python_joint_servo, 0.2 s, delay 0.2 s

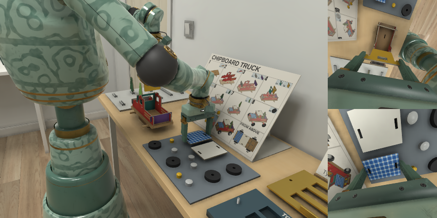R joints 42 29 -70 78 75 -88 -26, 425 -186 26, 0 0 -100, -99 -15 0, 91. L joints 65 15 -86 112 104 -118 -126, 315 7 214, 0 0 -100, -98 -17 0, 91. Torso joints 465. Base. Camera 79 -873 450, 28 88 -39, 95 -31 0
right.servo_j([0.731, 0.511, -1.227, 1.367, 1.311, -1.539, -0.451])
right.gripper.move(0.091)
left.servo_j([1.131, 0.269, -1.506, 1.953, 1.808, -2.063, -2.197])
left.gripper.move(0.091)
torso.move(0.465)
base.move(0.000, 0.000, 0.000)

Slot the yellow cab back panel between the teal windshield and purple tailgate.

right.servo_j([0.729, 0.512, -1.227, 1.367, 1.305, -1.533, -0.453])
right.gripper.move(0.081)
left.servo_j([1.060, 0.266, -1.494, 1.921, 1.735, -2.054, -2.249])
left.gripper.move(0.081)
